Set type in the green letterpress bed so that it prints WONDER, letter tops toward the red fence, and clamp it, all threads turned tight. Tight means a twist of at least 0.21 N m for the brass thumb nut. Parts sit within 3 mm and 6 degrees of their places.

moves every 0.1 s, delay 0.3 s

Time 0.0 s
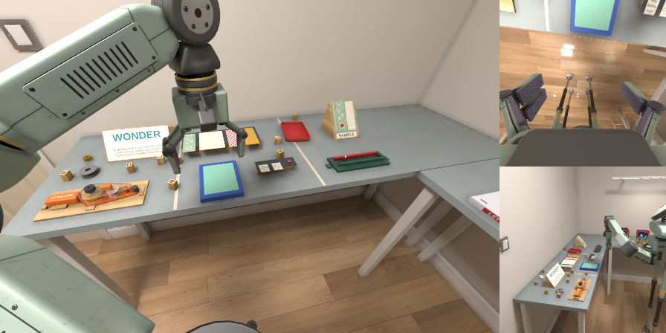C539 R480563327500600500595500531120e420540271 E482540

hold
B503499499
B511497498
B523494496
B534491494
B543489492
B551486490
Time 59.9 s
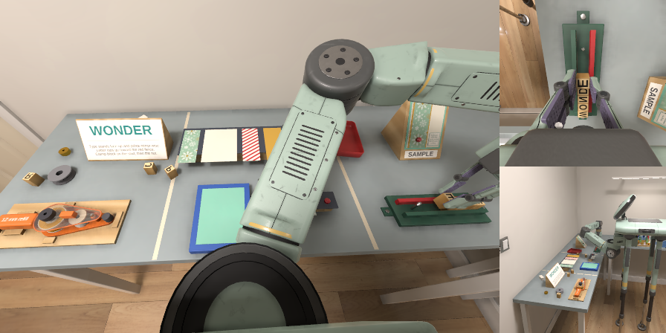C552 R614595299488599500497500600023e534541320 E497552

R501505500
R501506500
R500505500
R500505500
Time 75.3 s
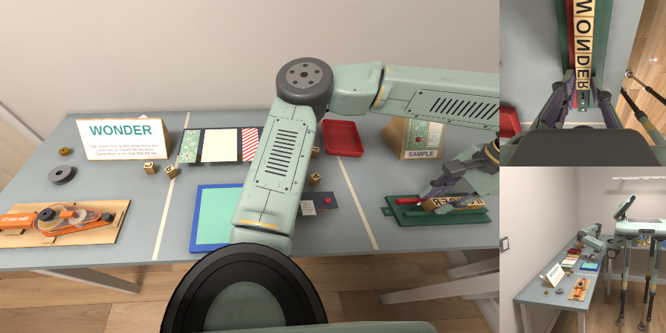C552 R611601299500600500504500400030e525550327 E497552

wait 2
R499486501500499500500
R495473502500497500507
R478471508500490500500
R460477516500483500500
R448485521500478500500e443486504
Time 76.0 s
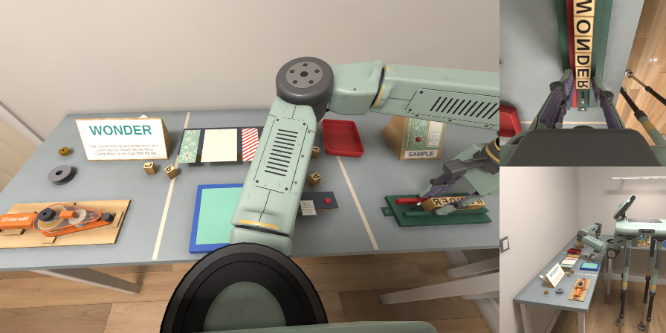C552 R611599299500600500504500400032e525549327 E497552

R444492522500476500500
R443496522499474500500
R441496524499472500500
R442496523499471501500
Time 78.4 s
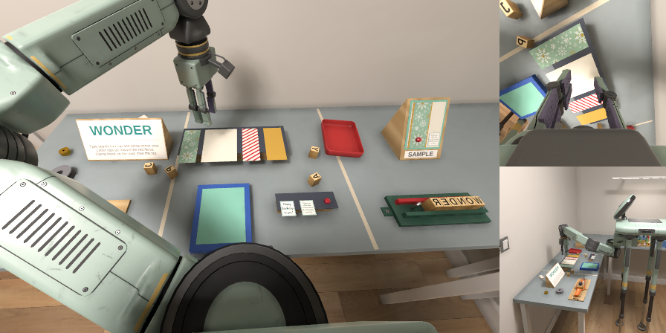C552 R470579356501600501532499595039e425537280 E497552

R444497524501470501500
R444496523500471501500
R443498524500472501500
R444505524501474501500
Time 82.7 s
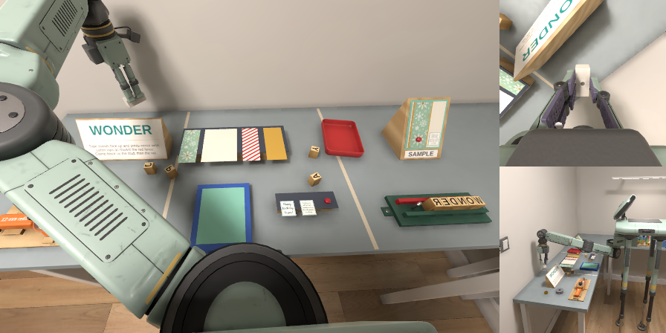C552 R416577378496600503425495566023e429538289 E497552

R557502476499506499500e493503489
R558504476499507499500
R558504476499508499500
R557503477499508498500
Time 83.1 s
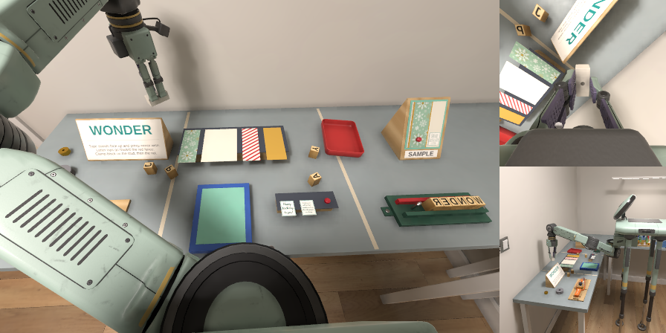C552 R439571368496600504432495573023e427533280 E497552

R557504476499508498500e499507507
R557504476500508499500e500511513
R557504477500508499500
R559503476499508499500
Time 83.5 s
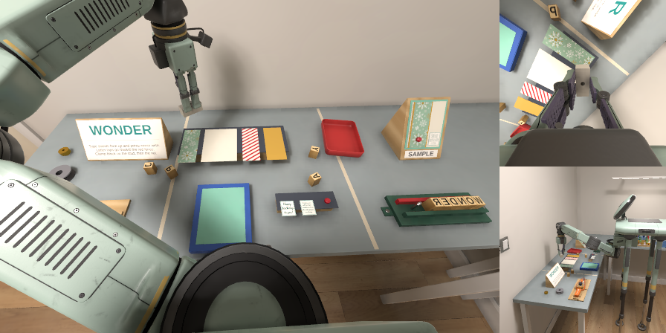C552 R465573357497600503441495581023e426532277 E497552

R557503476499508499500
R558504476500508499500e513504527
R556503477500508499500e516507532
R557503477499508499500e522501532
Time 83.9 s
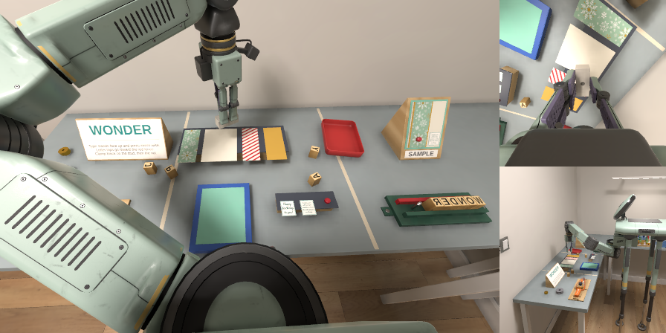C552 R489574347497600503451496587023e428533282 E497552

R557503477499508499500e526504536
R557503477500508499500e531501535
R558504476500508499500e536500535
R557503476499508499500e542503537
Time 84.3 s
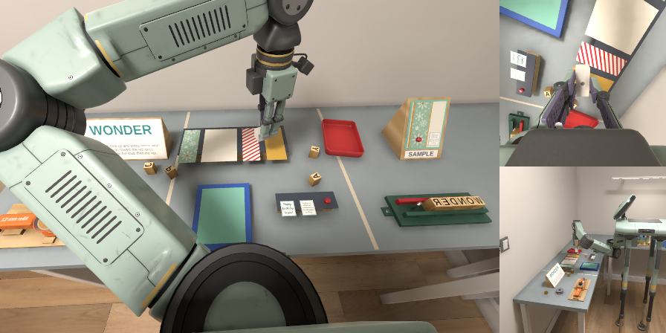C552 R514575336498600504462496592023e436533294 E497552

R557503476499508499500e546501534
R557503477500507499500e552506534
R558503476500507500500e555504529
R558503476500507499500e556496520
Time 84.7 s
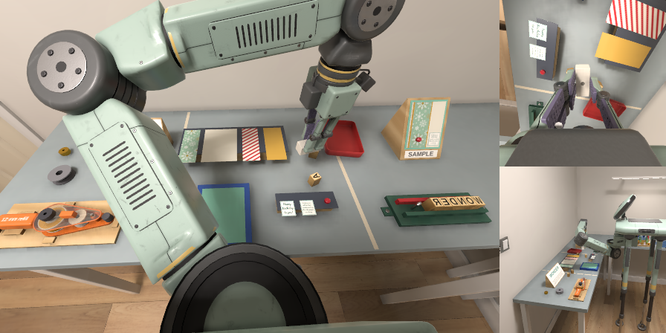C552 R539577325499600503474496596023e452534310 E497552

R557503477500506499500e559503519
R557502477500506499500e561508517
R556504477500506499500e560502508
R555505477500505499500e557497501
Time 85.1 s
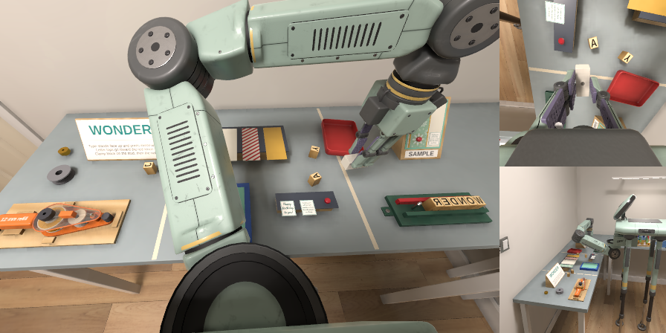C552 R564578314499600503484497599023e476534321 E497552

R550514479500505499500
R541525484500504499500
R524528491500503499500
R509524498
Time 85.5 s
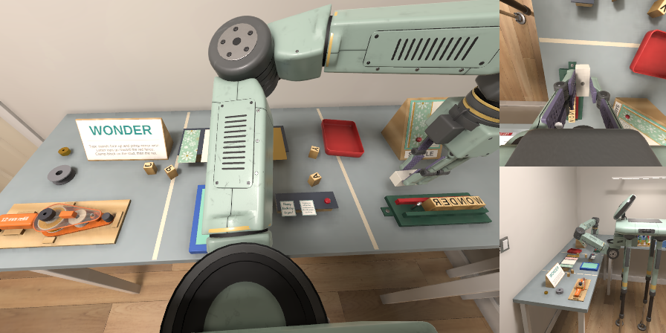C552 R588580304499600503493497600023e503535326 E497552

R501514501
hold
hold
R500500500
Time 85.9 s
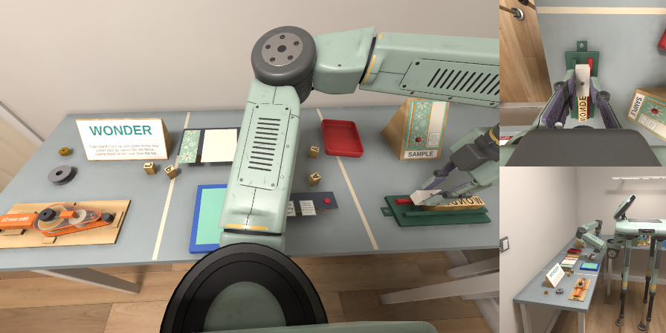C552 R600591299499600503497497600023e515539326 E497552

R500501500
R500502500
R500504500
R500505500
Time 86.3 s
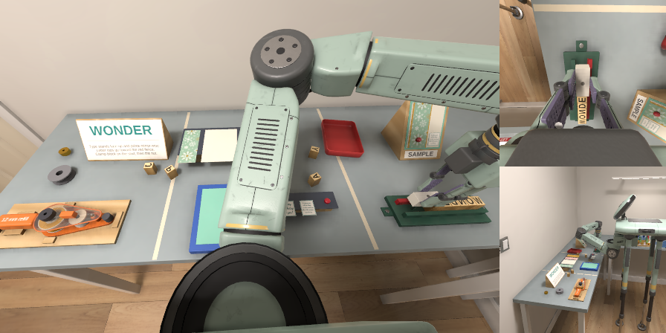C552 R600592299500600503497497600023e515539326 E497552

R500505500
R500506500
R500506500
R500505500
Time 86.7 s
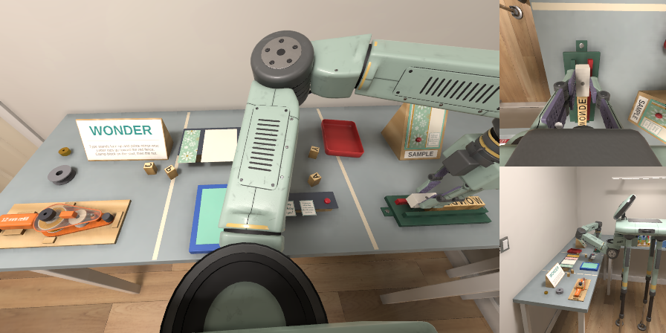C552 R600594299500600503497497600023e515540326 E497552

R500504500
R500505500
R500505500
R500505500
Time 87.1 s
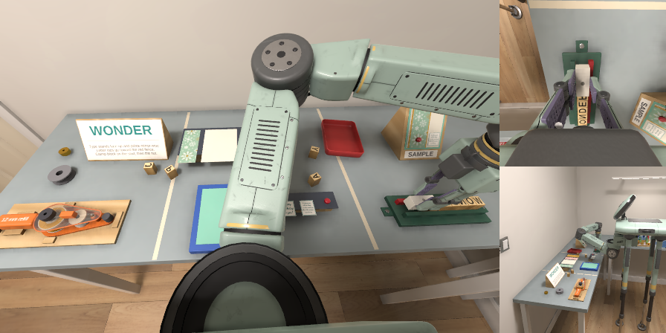C552 R600596299500600503497497600023e515541327 E497552

R500505500
R500505500
R500505500
R500505500
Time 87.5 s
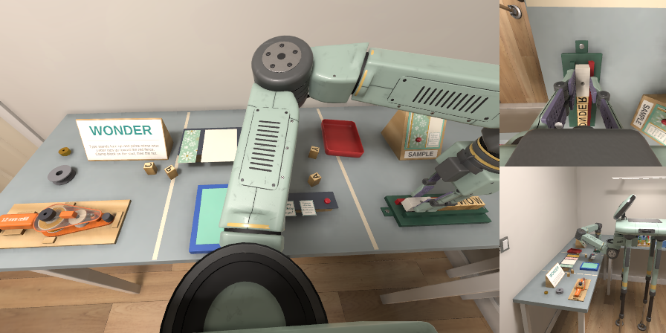C552 R600598299500600503497497600023e515542327 E497552

R500505500
R500503500
R500502500500500500510
R500501500500500500508
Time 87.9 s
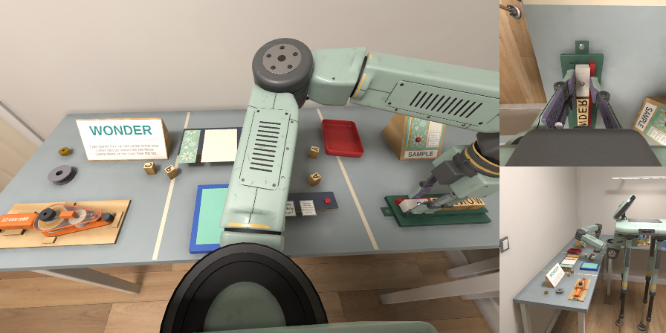C552 R600601299500600503497497600023e515542327 E497552

hold
hold
hold
hold
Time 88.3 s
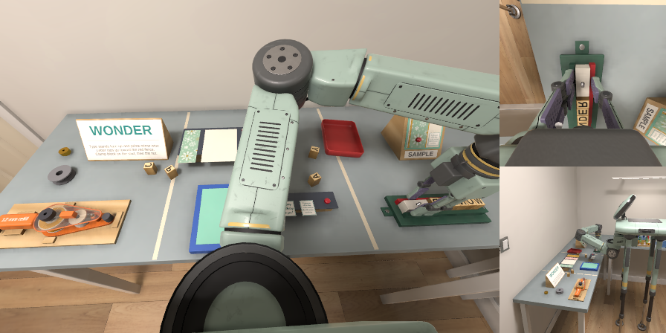C552 R600601299500600503497497600032e515543328 E497552

R499486500
R496472501500499500512
R482464504500498500500
R466465507500496500500
R452475510500495500500
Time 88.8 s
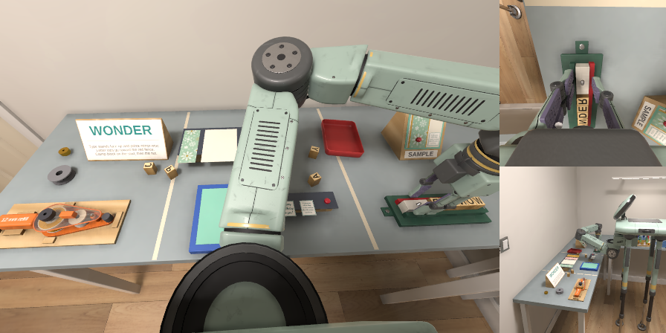C552 R599597299500600503497497600031e515542327 E497552

R443488511500495500500e443502500
R440497512500494501500
R440499512499493501500
R439499512499493501500
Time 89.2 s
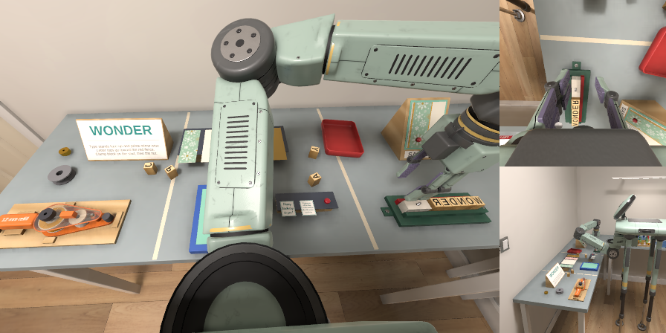C552 R583584302500600503491497600043e500536326 E497552

R439499512500493501500
R439500512500493501500
R438500512499493501500
R438499513499492501500e441506462
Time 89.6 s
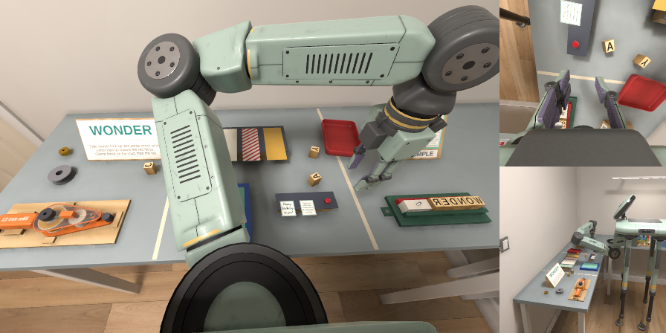C552 R557584308500600503481497598043e473540324 E497552

R439499513500492501500e444501454
R438499512500492501500e448498446
R440500512500492501500e455495442
R439499512500492501500e461498442
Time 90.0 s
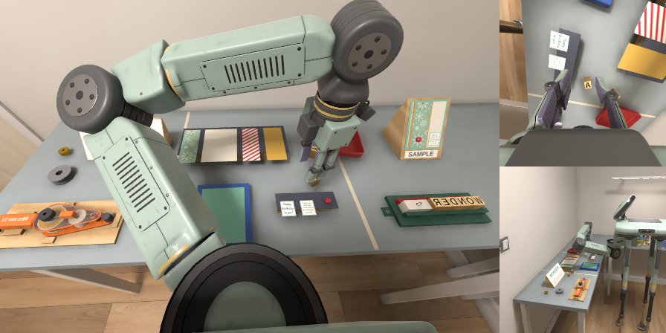C552 R530583314500600503470497595043e447545311 E497552

R439499512500492501500e468499443
R438499513500491501500e475501446
R439499513500491501500e481498447
R440499512500491501500e487497452
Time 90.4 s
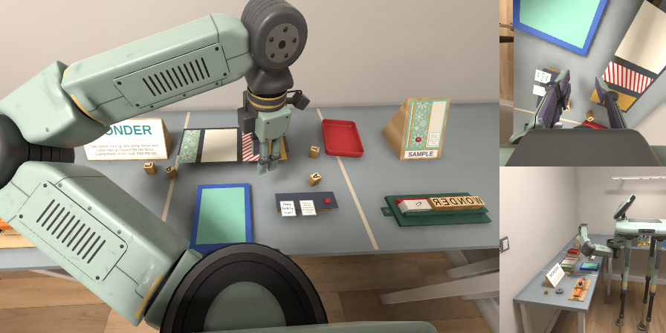C552 R504583319499600503459497591043e426545288 E497552

R438499512500491501500e490502460
R439499512500492501500e495497464
R440499513500492501500e498494469
R439498513500491501500e498498477
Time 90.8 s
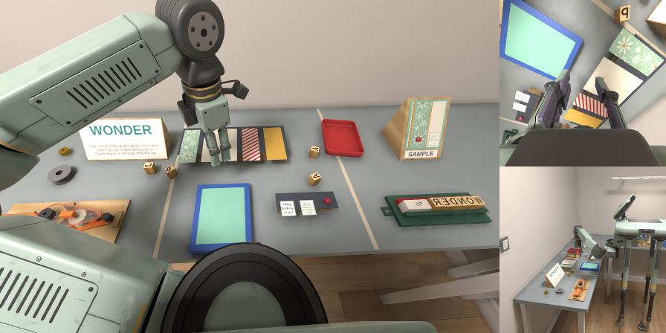C552 R478582325499600502447497585043e416544265 E497552

R440499512500491500500
R440500513500492501500
R439499513501492501500
R440499513500492501500e502493496
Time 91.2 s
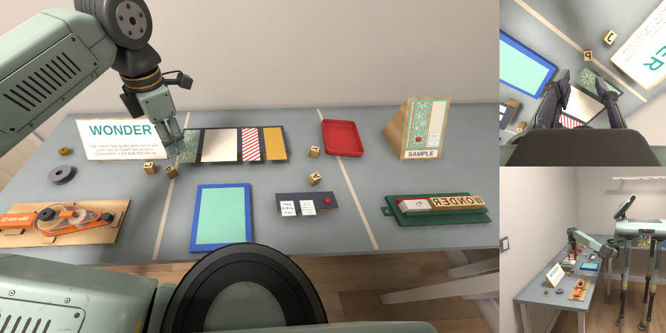C552 R451581330499600502437498577043e414544252 E497552

R438499513500492501500e504488500
R441499513501492501500e502495506
R439500514501492501500
R440500514500493501500
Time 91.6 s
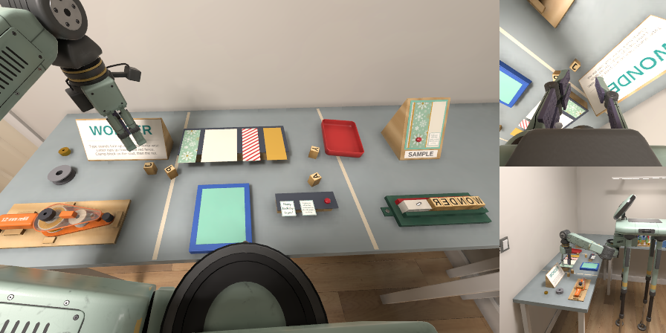C552 R425581336499600501428499569043e414545249 E497552

R440499514500493501500
R441499513500493501500
R441500513501494502500
R446504513501495502500
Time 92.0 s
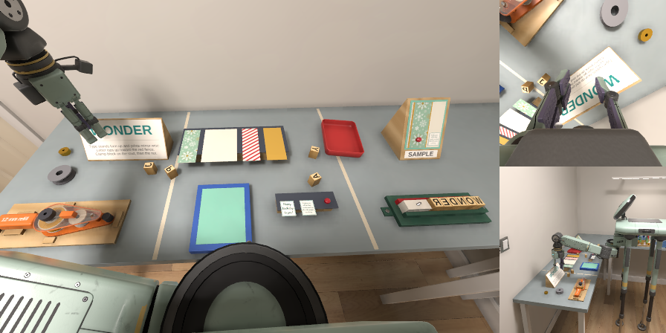C552 R398580341499600501420499560043e415544254 E497552

R451507513500495502500
R457517512500495501500
R464531510500496501500
R475537508500497502500
